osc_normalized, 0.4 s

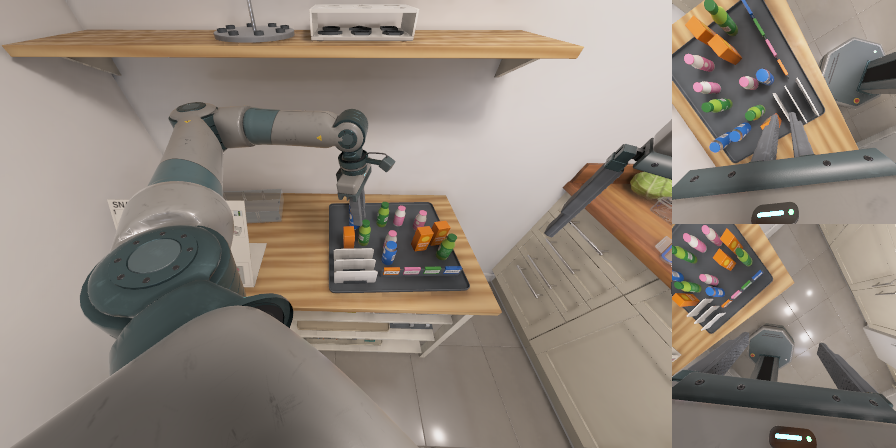R 515 -86 457, 0 0 -100, 0 -100 0, 128. L 486 336 244, 8 -13 -99, -92 -39 -3, 20. Base. Head 45 47. Camera 112 58 714, 48 48 -73, 71 -71 0

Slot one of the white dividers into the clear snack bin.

[0.000, 0.000, 0.000, 0.000, 0.000, 0.000, -1.00, 0.016, 0.024, -0.162, -0.040, 0.019, 0.452, 0.69, 0.000, 0.000, 0.000, 0.000, 0.000]
